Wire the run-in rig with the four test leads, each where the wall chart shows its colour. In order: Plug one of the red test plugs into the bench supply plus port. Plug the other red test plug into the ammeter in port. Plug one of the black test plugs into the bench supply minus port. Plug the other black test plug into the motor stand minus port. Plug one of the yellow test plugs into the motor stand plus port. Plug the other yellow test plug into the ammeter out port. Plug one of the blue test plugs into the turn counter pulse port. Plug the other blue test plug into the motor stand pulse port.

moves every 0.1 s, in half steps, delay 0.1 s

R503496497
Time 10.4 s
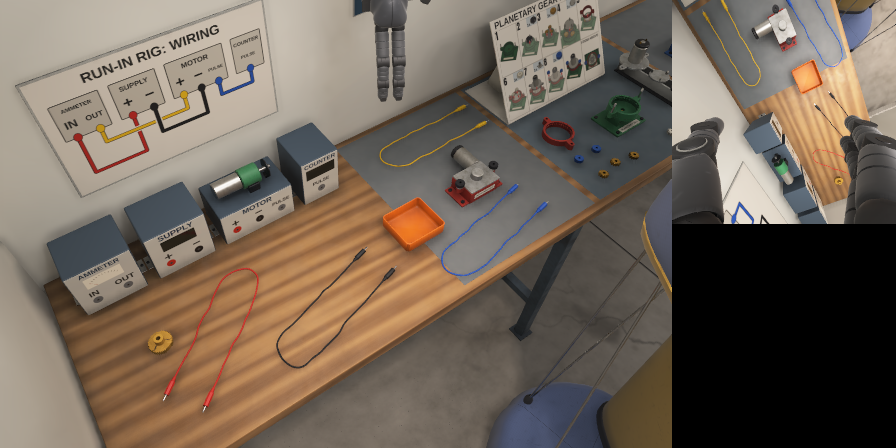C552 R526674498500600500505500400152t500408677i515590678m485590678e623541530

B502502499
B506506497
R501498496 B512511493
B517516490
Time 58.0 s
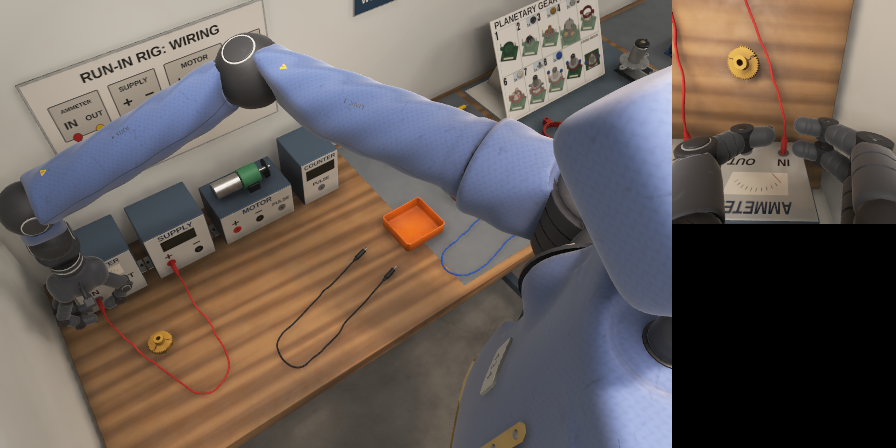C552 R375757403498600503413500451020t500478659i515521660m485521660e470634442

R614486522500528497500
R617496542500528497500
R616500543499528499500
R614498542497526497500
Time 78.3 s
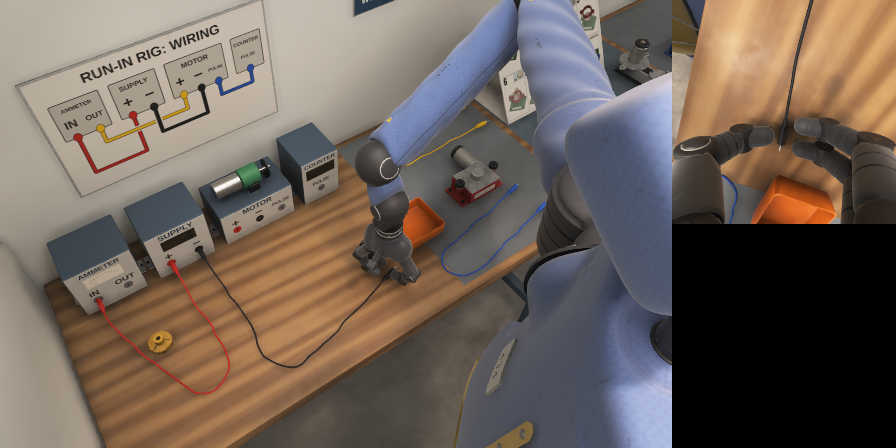C552 R528779436503600504418500557021t500477659i515521660m485521660e596642497

R503514497500500500500
hold
hold
Rt500505500i500496500m500496500
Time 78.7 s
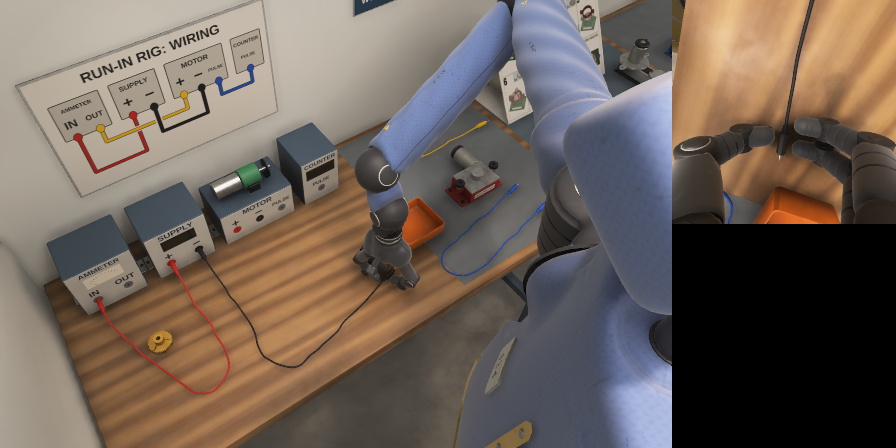C552 R528783436503600504418500557021t500477659i515521660m485521660e594643497

Ri500495500m500495500
Rt500505500
Rt500504500i500495500m500495500
Rt500503500i500495500m500495500
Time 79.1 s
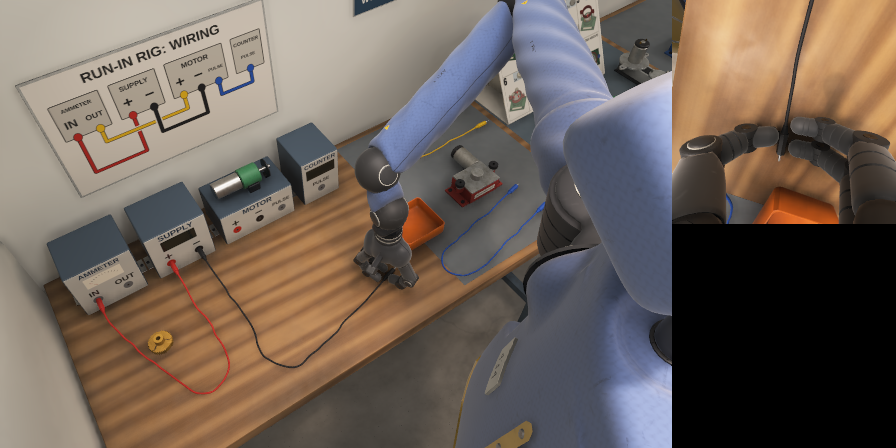C552 R528783436503600504418500557011t500483659i515516660m485516660e594643497

Rt500503500i500495500m500495500
Rt500504500i500495500m500495500
Rt500499499i500495500m500501500
Rt500500499i500499500m500499500
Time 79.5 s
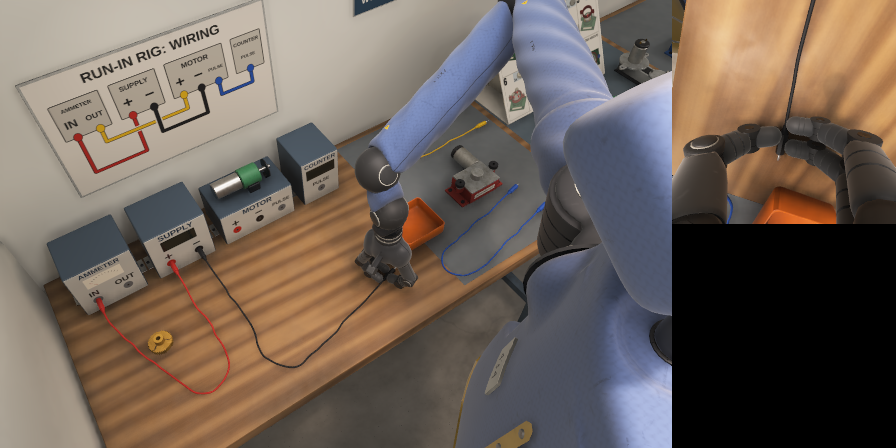C552 R528783436503600504418500557004t500485659i515512661m485512660e594643497

Rt500504497i500497498m500497498
Rt500505498
hold
Rm500497499
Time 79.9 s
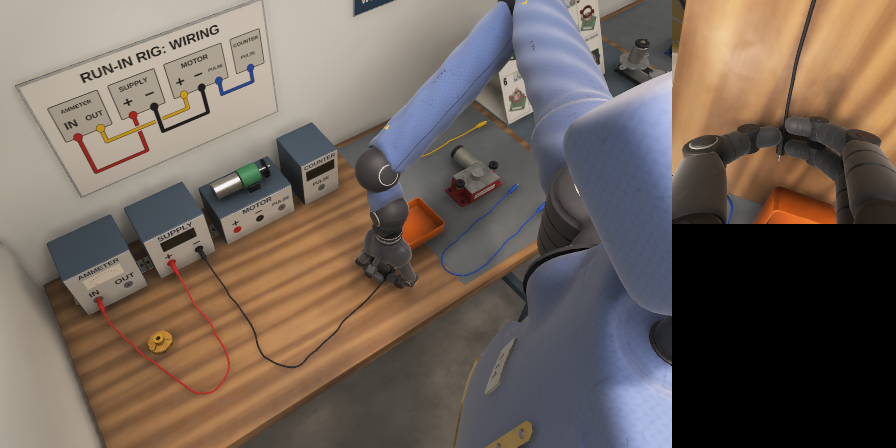C552 R528783436503600504418500557003t500485658i515511660m485512660e594643497

hold
Rt500504498m500496498
Rm500497499
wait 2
Rt500505498i500497498m500496498
hold
Rt500506497i500496498m500495498
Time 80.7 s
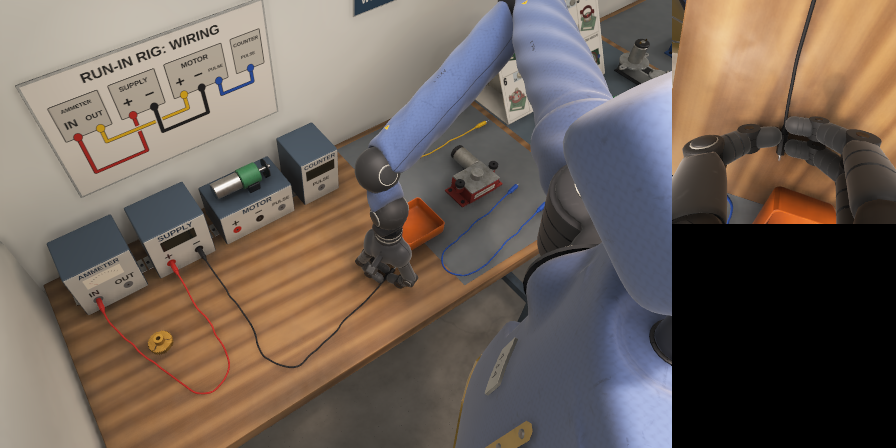C552 R528783436503600504418500557003t500486659i515511660m485512660e594643497

hold
R501494499t500506496i500495497m500494497
R501474499
R500448497t500507496i500494497m500493497
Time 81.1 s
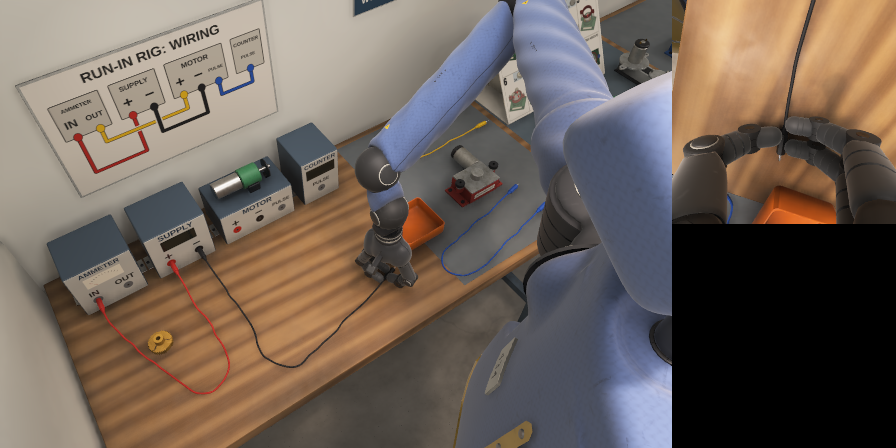C552 R528782436503600504418500557003t500486659i515511660m485512660e594643497

R497420497500496500500
R484402501501490499500t500508495i500494497m500492496
R456406507501472499500t500509495i500493497
R424424514501454499500i500493496m500491495e458478505
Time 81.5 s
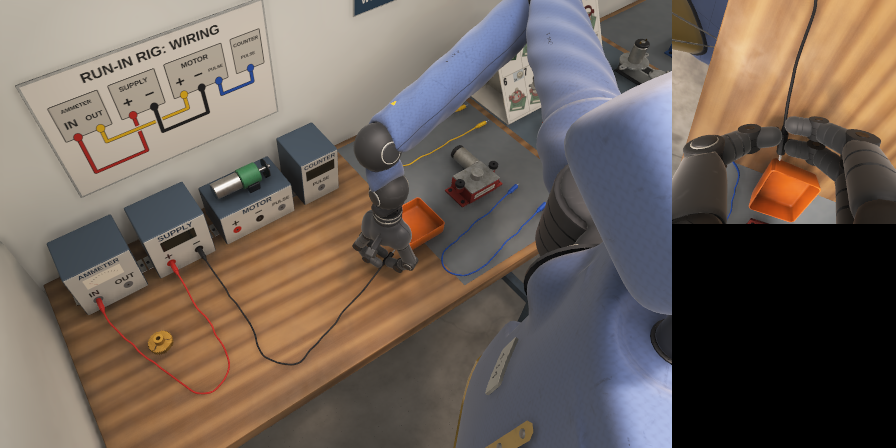C552 R525764437502600505415499552003t500486659i515510660m485512660e600640496

R398458519501440499500t500510494e429480508
R384488522500432500500i500492496m500490495e414482504
R382504523500430500500t500511494
R385504523500430500500
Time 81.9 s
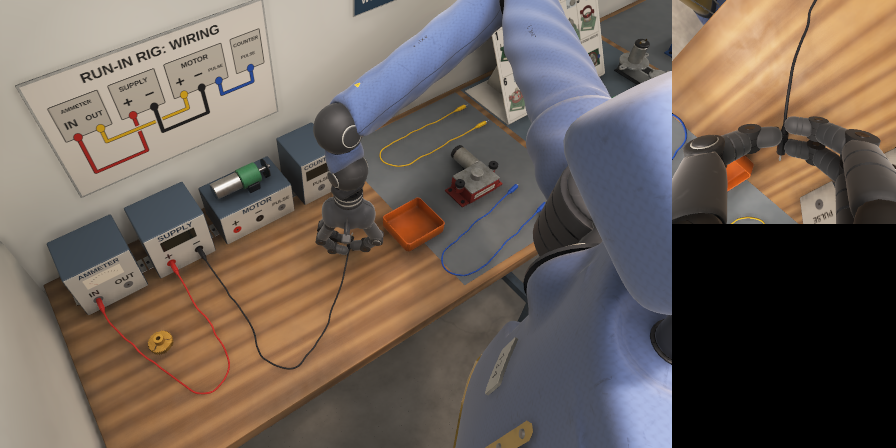C552 R503758442501600505400500508002t500486659i515510660m485512660e585635498

R385502523501430501500t500512493i500491495m500489494
R387504522501430501500e419494492
R395512525501438501500t500513492m500488494e428496492
R404520530500448503500i500490494e438502491
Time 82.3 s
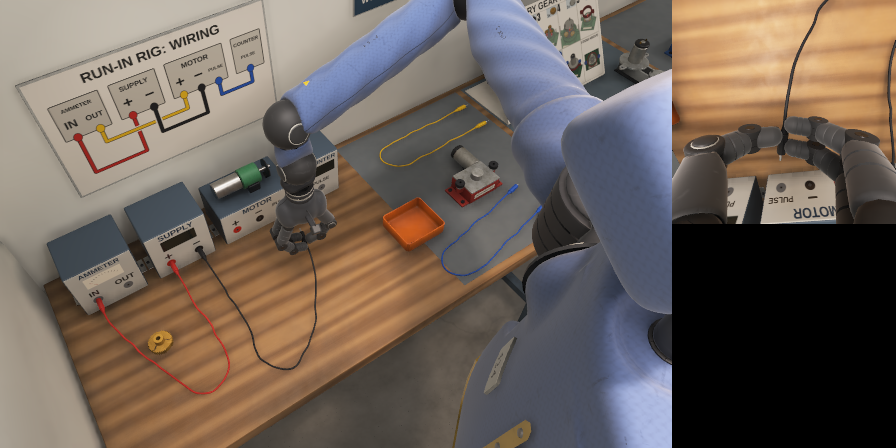C552 R478759447499600504410501457002t500486659i515510660m485512661e565634496

R428536538500466503500e458510494
R452550545500484503500t500514491i500489494m500487493
R467552546
R473542546t500515490i500488493m500486492
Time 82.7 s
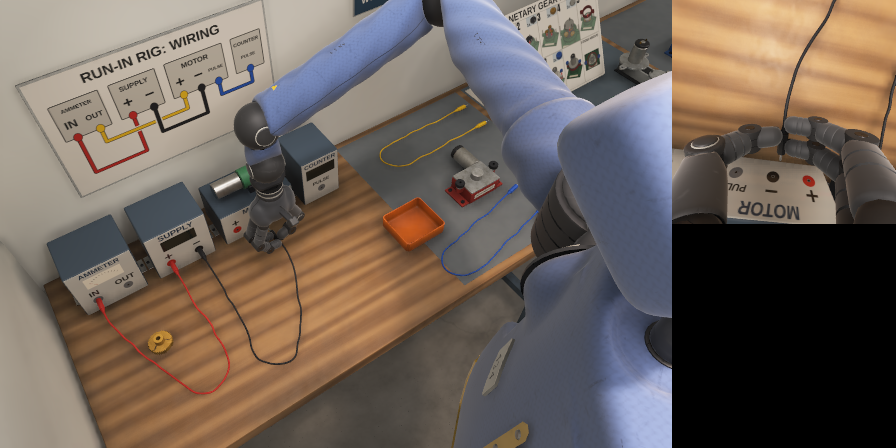C552 R462769456498600503421500438002t500486659i515509660m485512661e553635495

R477526539
R481510532t500516490m500485492
R490502518
R499498504t500517488i500487492m500484491
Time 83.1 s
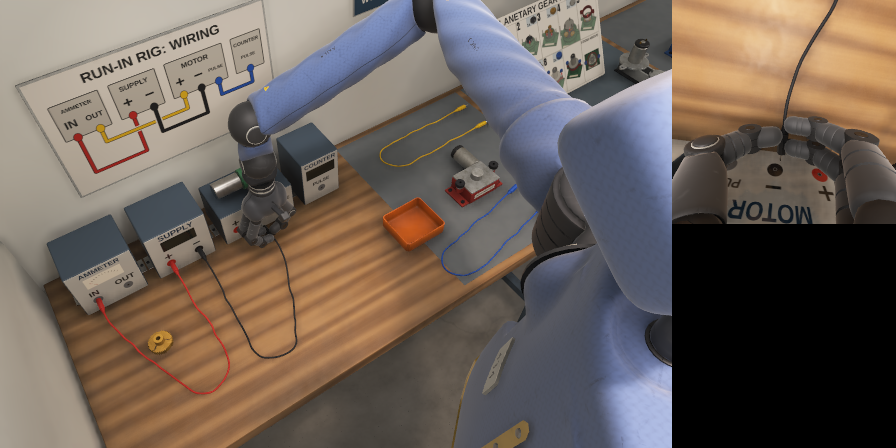C552 R457774465498600503421500439002t500486659i515509660m485512661e550638494

hold
R503496497503500500500
Rt500518488i500486492
hold
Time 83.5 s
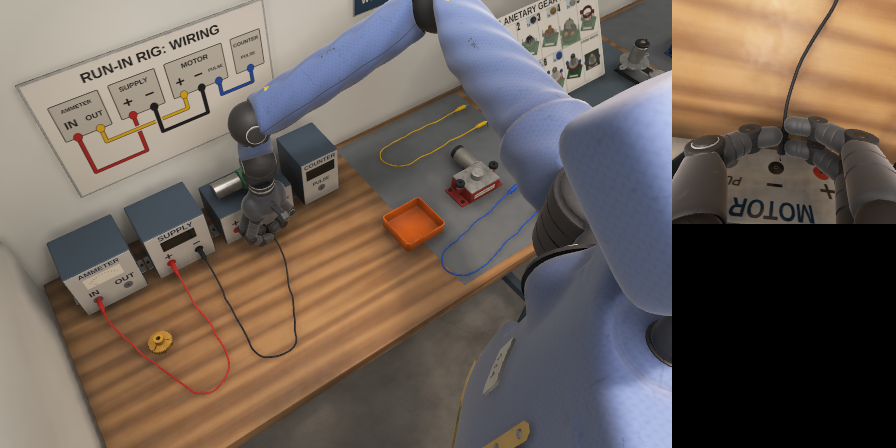C552 R457774465498600504421500439002t500486659i515509660m485512661e550638494

hold
R500496500501502501500
R501496504500506503500
R501496507501508504500
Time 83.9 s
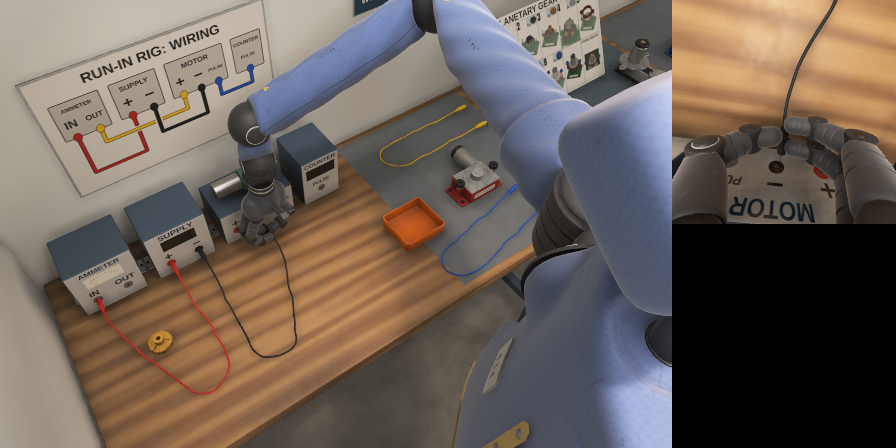C552 R457774466497600504420500440001t500487659i515509660m485512661e550638494

R500496508503506503500
R499496504
R496496501
R496496504
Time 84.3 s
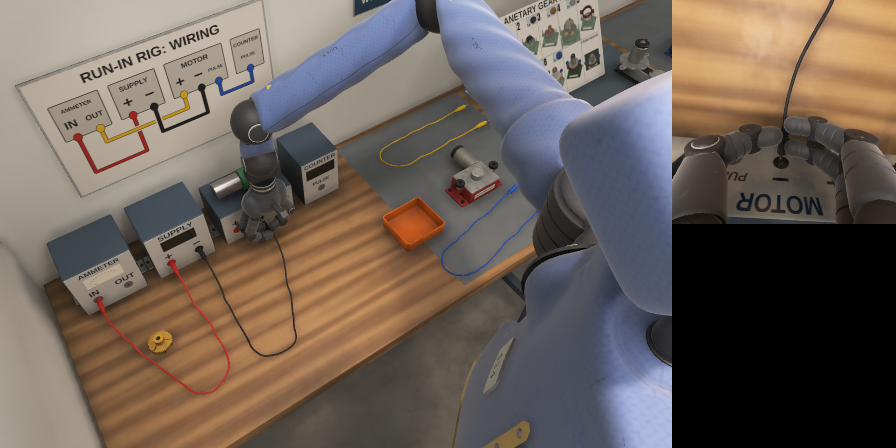C552 R457774468496600505418499442001t500487659i515509660m485512661e552639494

R496496507
R496498507
R496496507500502500500
R493496510e493494499
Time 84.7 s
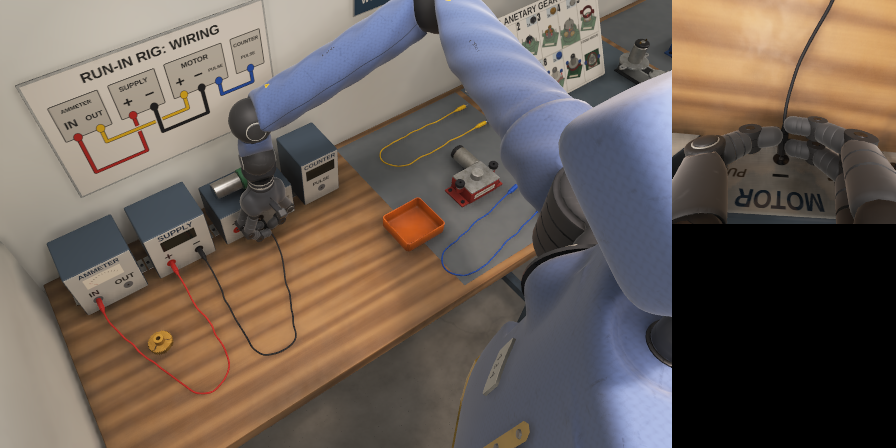C552 R456774469496600505418500442001t500487659i515509660m485512661e551639494

R491496511e489498497
R491496511e493498499
R491496514e496504499
R489494517
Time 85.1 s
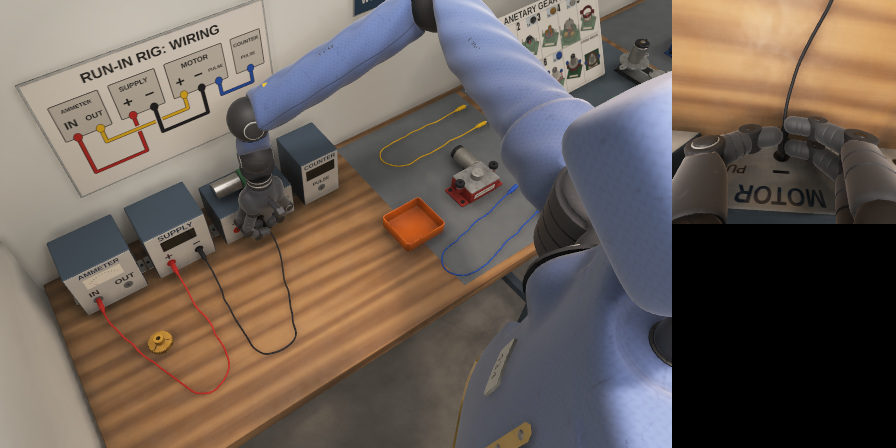C552 R455774470496600505418500443001t500487659i515509660m485512661e550638494

R489496517
R489496517
R484496521
R501498499
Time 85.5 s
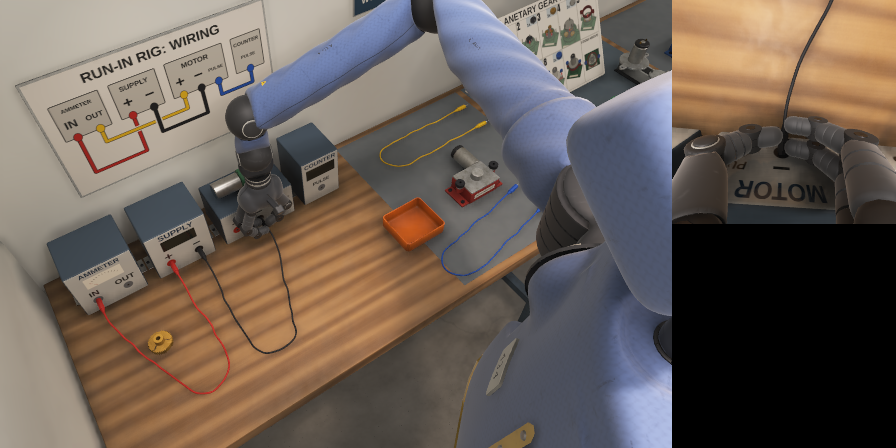C552 R454774471497600505418500443002t500487659i515509660m485512661e549638494

hold
R501498499t500519487m500483490
hold
hold
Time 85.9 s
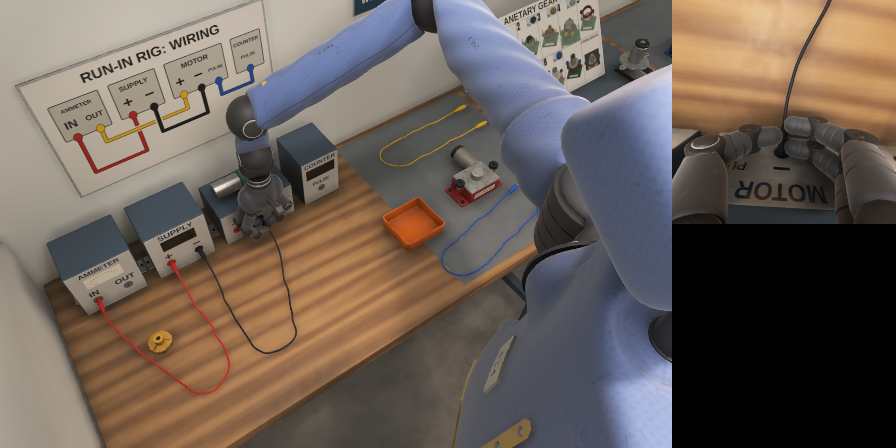C552 R454774471496600505418500443002t500487659i515509660m485512661e550638494

hold
R500496500500500500500
R500496500497502497500
R499494501496502496500
R496496504
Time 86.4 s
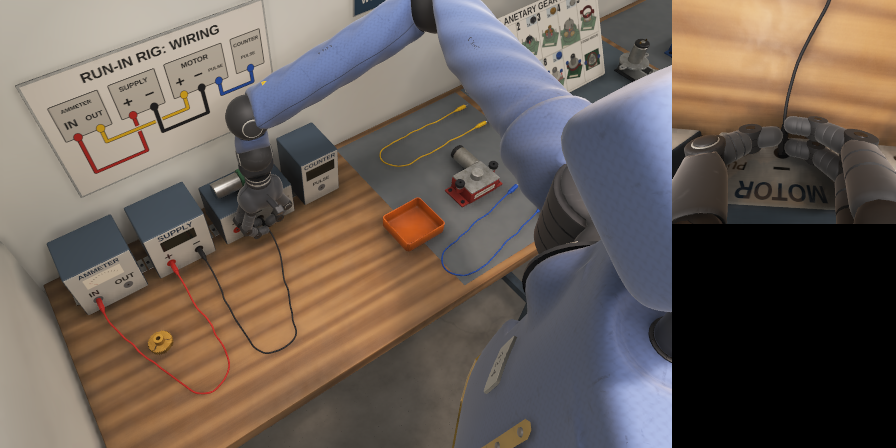C552 R454774471497600504417500444002t500487659i515509660m485512661e550638494

R496496507
R491496511
R489496514
R487496518
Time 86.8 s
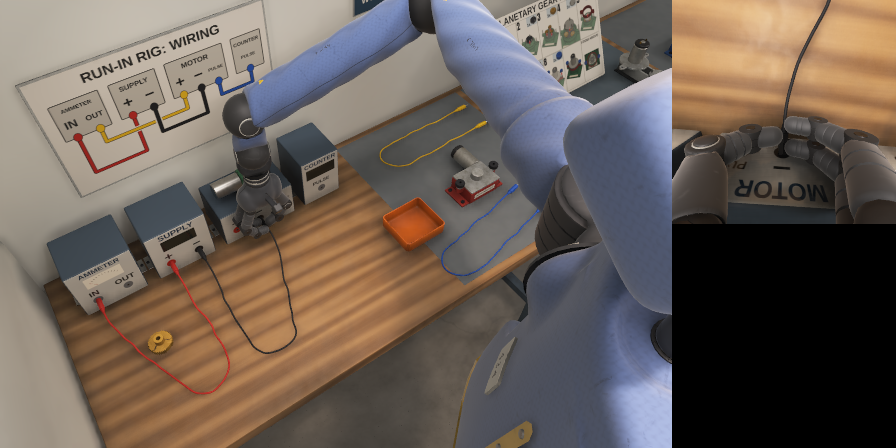C552 R454774471499600503418500443002t500487659i515509661m485512661e549638493

R484496521
R483496525
R480496528
R500498500500500500500
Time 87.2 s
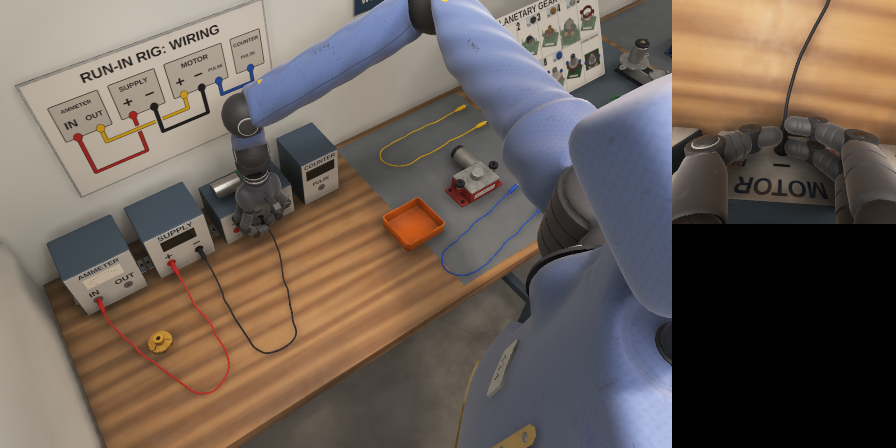C552 R454774472499600502418500443002t500487659i515510661m485512661e548639493

hold
R500498500
hold
hold
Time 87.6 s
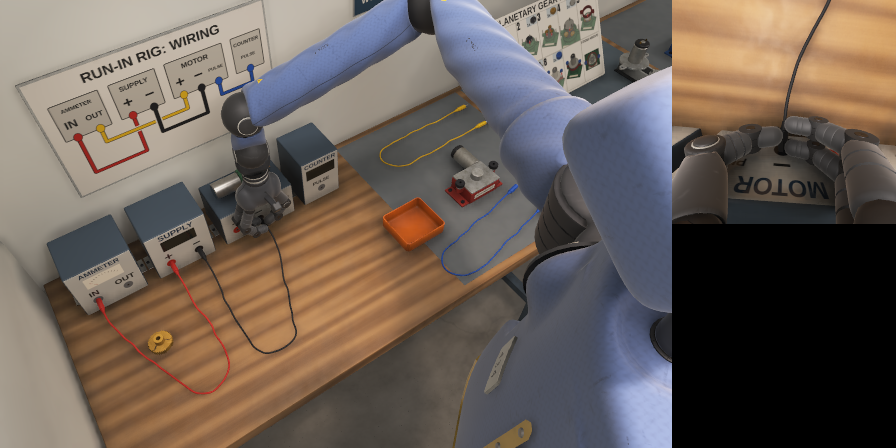C552 R454774472499600502418500443002t500487659i515510661m485512661e549639493

R499498501500502500500
hold
R499496499
R501496496
R503496494
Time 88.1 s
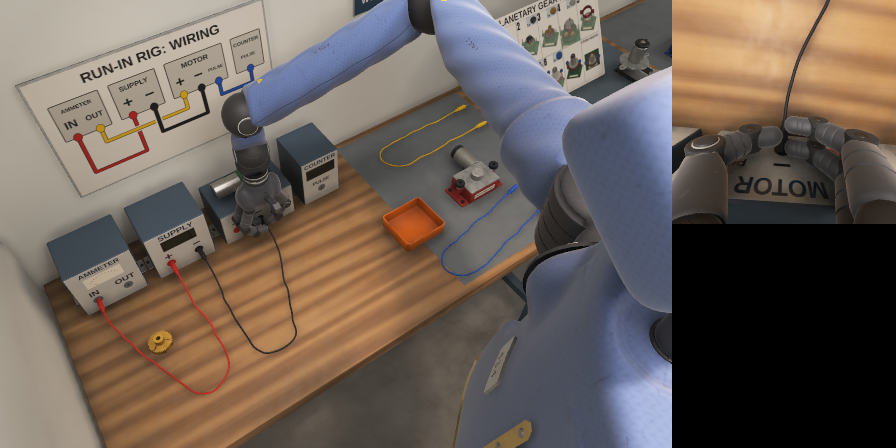C552 R454774472499600503418500443002t500487659i515510661m485512661e549639493

hold
hold
Rt500518488
R504498493t500512492i500492494m500490494
Rt500500496i500503497m500501497
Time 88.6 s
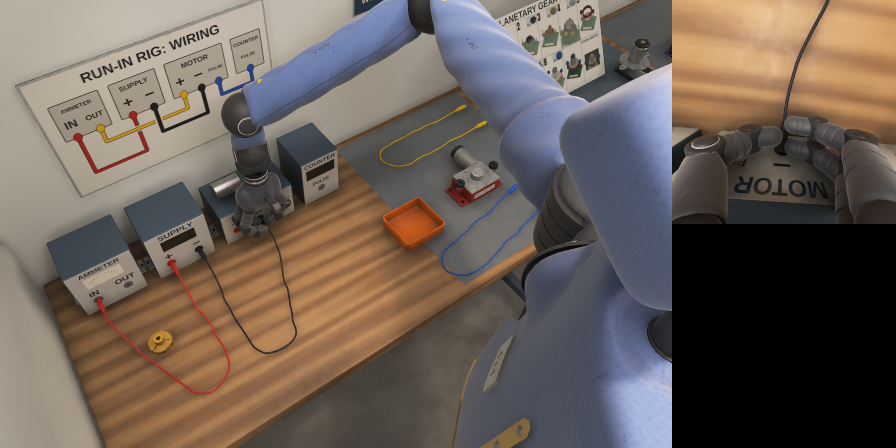C552 R454774472499600503417500444002t500487659i515510661m485512661e549639493

R506496492t500493499i500509499m500508499
R506494492t500491500i500510500m500508500
R504488493m500507500
R506470489500502503500t500497501m500503500
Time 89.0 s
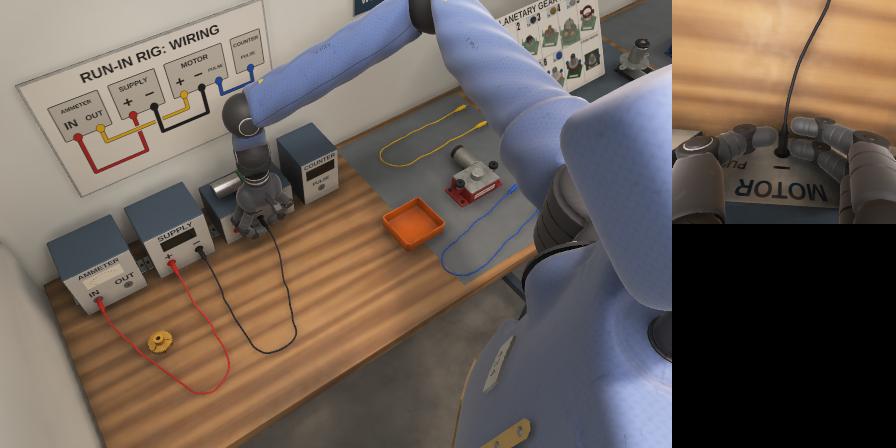C552 R455774471499600503417500444016t500480658i515518660m485519660e549639493

R513450479t500499500
R527432459500508500500
R543424438501516501500e531474509
R570434443503526500500
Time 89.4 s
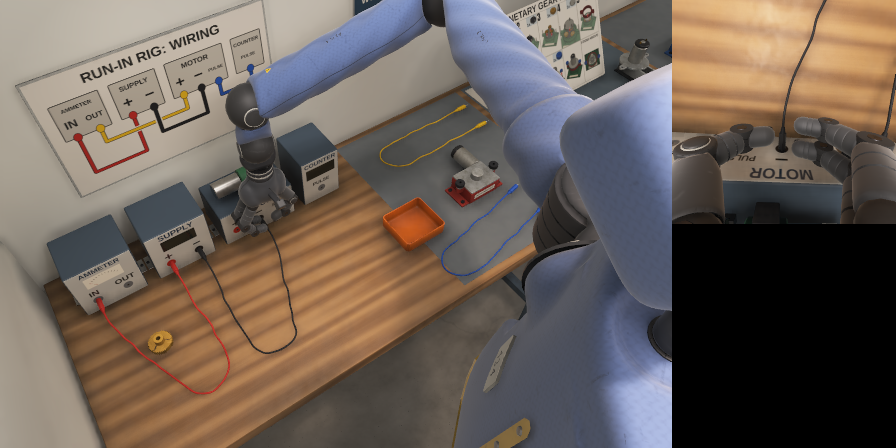C552 R458762464497600503415499448020t500478659i515521660m485520660e554636495

R594450461501532499500
R607472504500532500500
R613490540499530499500
R614498559499528499500
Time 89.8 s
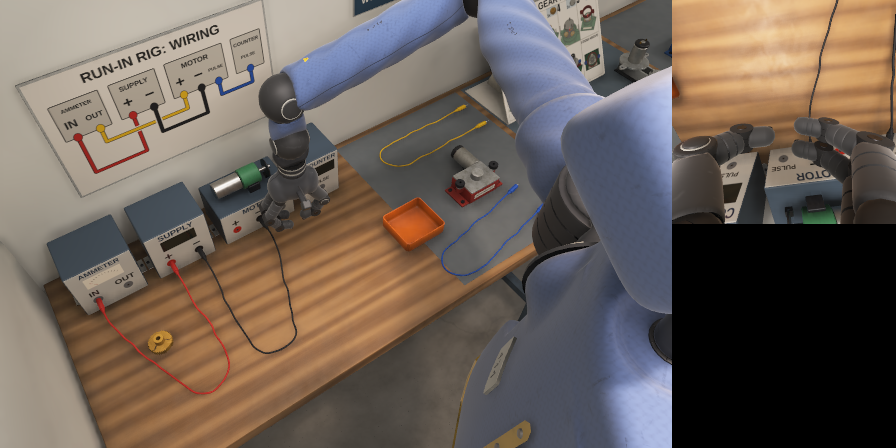C552 R479753461497600505405499468020t500478658i515521660m485520660e571633497

R611500562499528499500
R610498557500528497500
R608498556500528497500
R608498559501528499500
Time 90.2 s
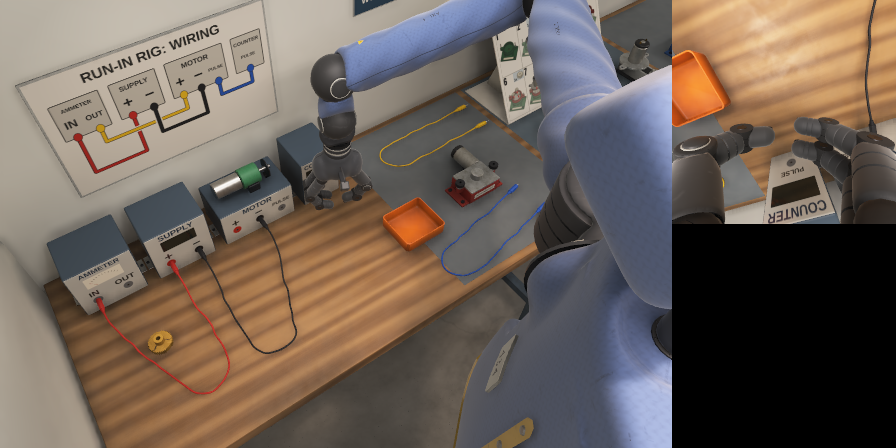C552 R503754475499600505401499489020t500478658i515521660m485520660e600635496

R608498562500528500500
R608498564500526500500
R607498566501526499500e611512461
R601498569501528499500e601520460
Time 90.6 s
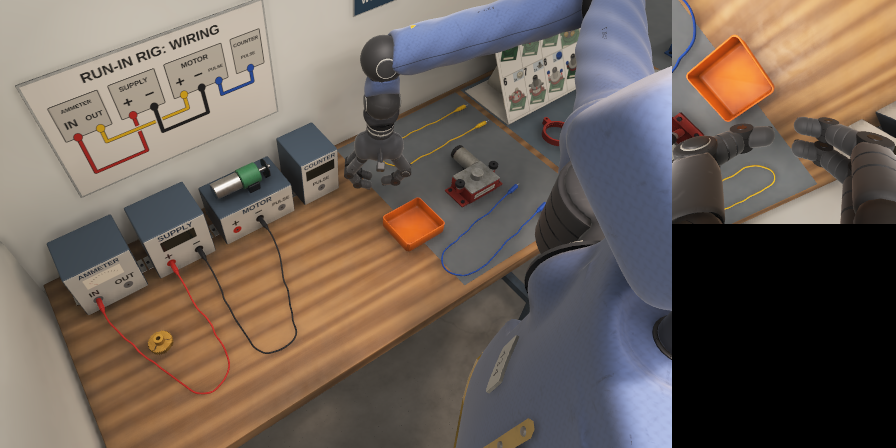C552 R527754489500600505400499509020t500478658i515521660m485520660e627636490

R598498571500528500500
R598498577500528497500
R597498581500528497500
R590496586501528499500e560508467
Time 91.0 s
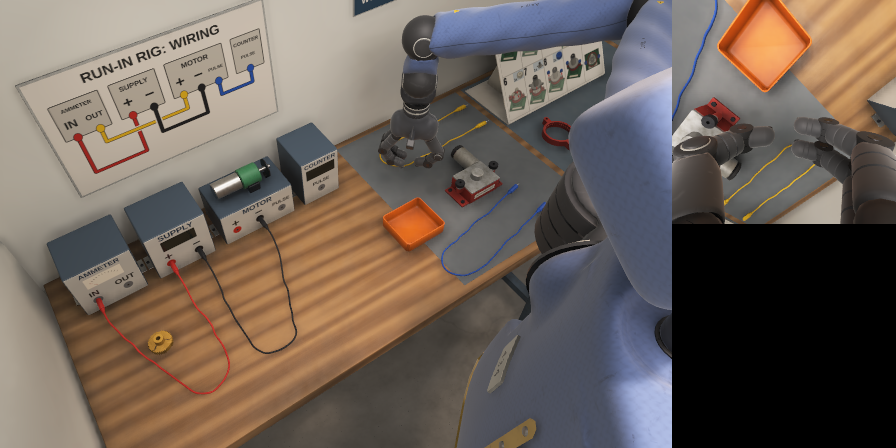C552 R549754506501600504405500530020t500478658i515521660m485520660e648639481

R588498587503528500500e545510472
R587498588503526500500e538502476
R586498590501526499500e526504483
R583496590501528499500e518502487
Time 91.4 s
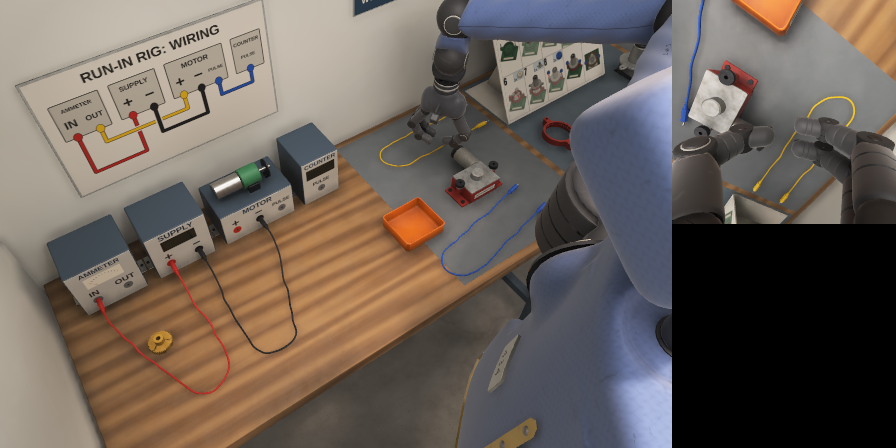C552 R569754525502600503413500550020t500478658i515521660m485520660e659640474

R583496590501528499500e510500493
R586498593503526497500e501502499
R584498591504526499500e499502501
R583506587503526500500e490498507
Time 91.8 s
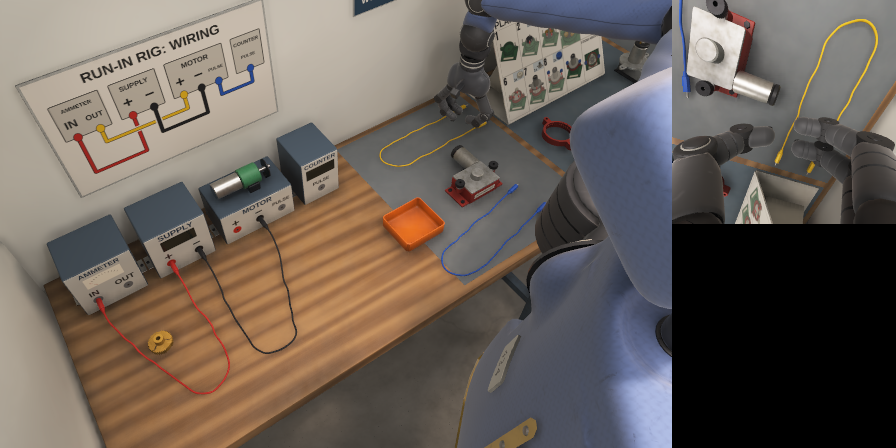C552 R588754546503600503425500567020t500478658i515521660m485520660e663641472

R580520584501526499500e477500514
R560548567501520499500e463502525
R541572544503514497500e460508525
R520568523
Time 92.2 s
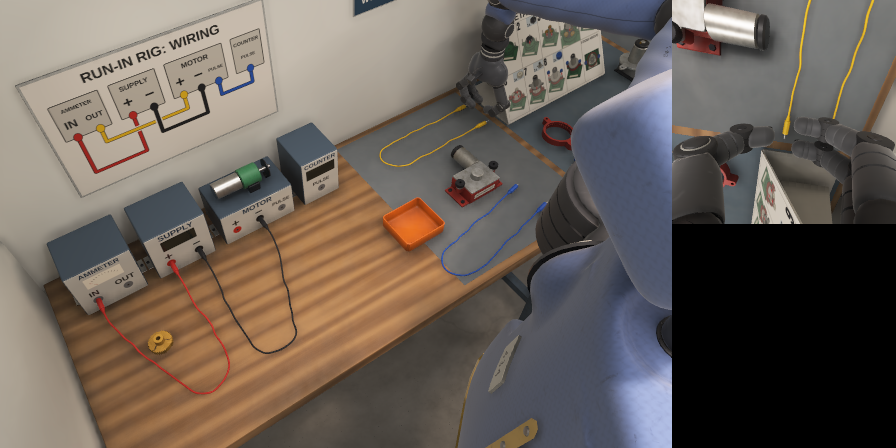C552 R604763562503600501438501578020t500478658i515521660m485520660e660641474

R506550506503502500500
R500526497
R499504496
hold
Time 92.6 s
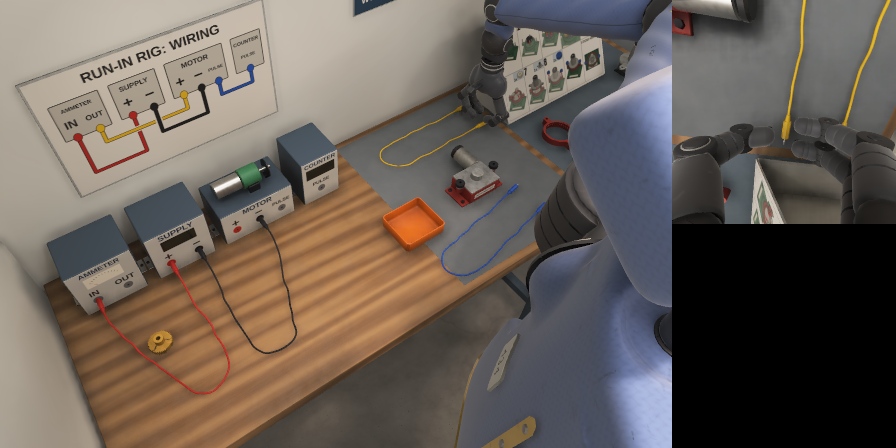C552 R606772564504600502440500580020t500478658i515521660m485520660e656642476

hold
hold
hold
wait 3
R499496496
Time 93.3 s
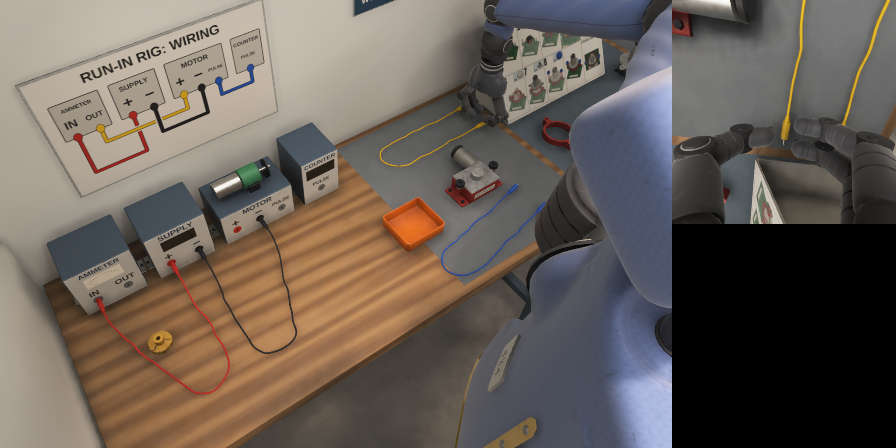C552 R606772564504600503439500580020t500478659i515521660m485520660e656642476

hold
hold
hold
R501518501501498499500
R503538506
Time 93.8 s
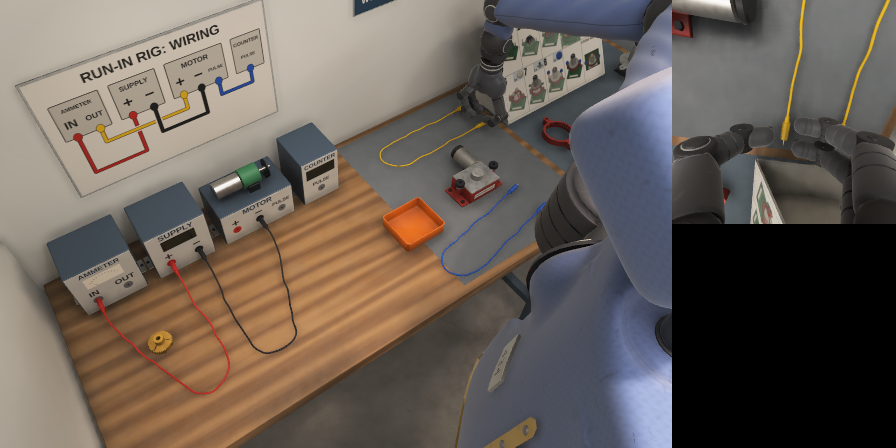C552 R605772564504600503439500580020t500478658i515521660m485520660e656642476

R501544504500498500500
R500540500
R501522499
hold
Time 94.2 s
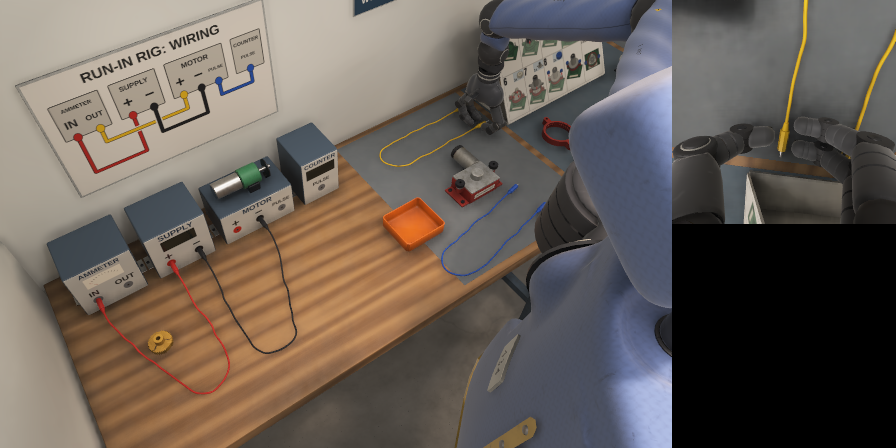C552 R606782565504600503438501579020t500478658i515521660m485520660e651642479

Ri500501501
Rt500505500i500497501m500496500
Ri500496500m500495500
Rt500505500i500495500
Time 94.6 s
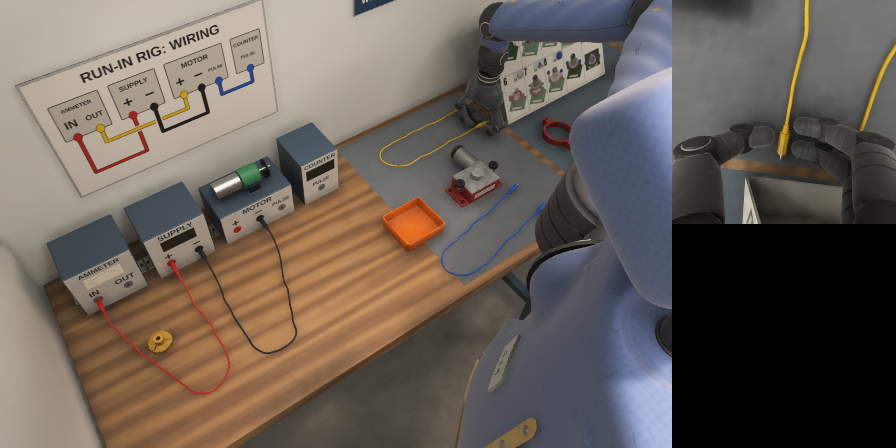C552 R606783565504600503438500579019t500479659i515520660m485520660e651642480

Rt500503500i500495500m500495500
Rt500503500i500496500m500495500
Rt500503500i500496500m500495500
Rt500499500i500496500m500500501
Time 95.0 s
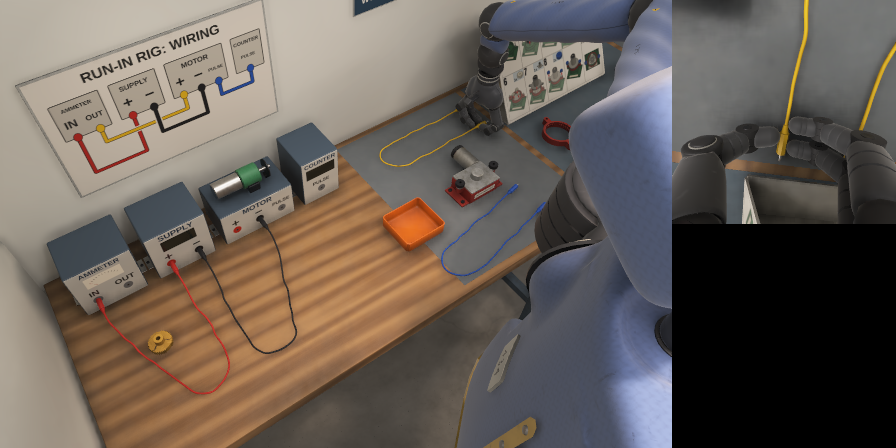C552 R606783566504600503438500579008t500484659i515514660m485514660e651642480

Ri500499500m500501500
Rt500506496i500495497m500494497
Rt500514492i500491495m500489494
Rt500518489i500487492m500485491
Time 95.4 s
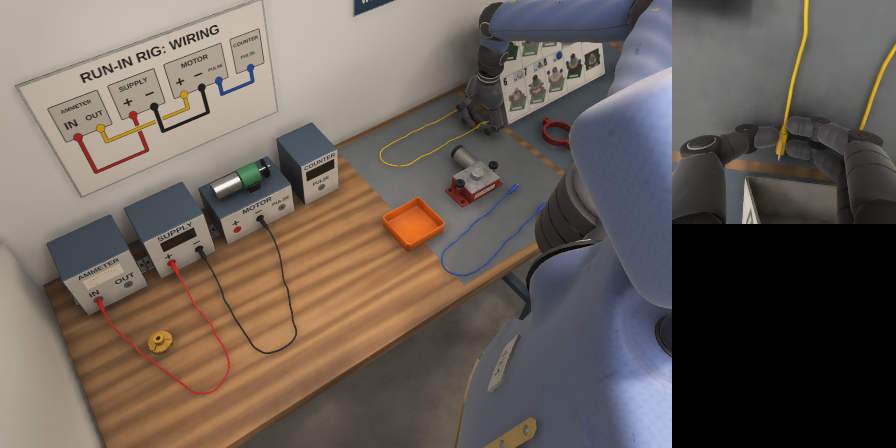C552 R606783565504600503438500579006t500484658i515512660m485513660e651642480

Rt500514492i500489494m500488493
hold
Rt500514491i500489494m500487493
Ri500488494
R500492494t500515491
R499472496e500504497
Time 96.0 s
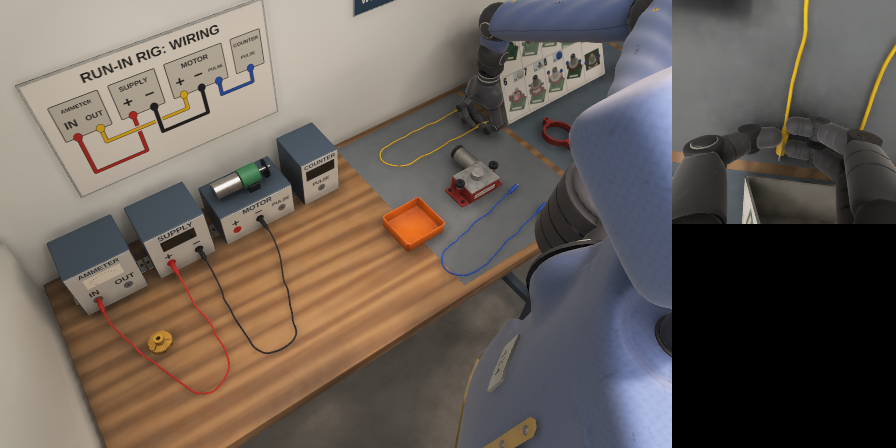C552 R606783565504600503438500579003t500486658i515511659m485512660e651642480

R494448494500498500500t500516490i500487493m500486493e507506496
R480424486500494500500
R461412477500490500500t500516489i500486492m500485492
R431424464500482500500
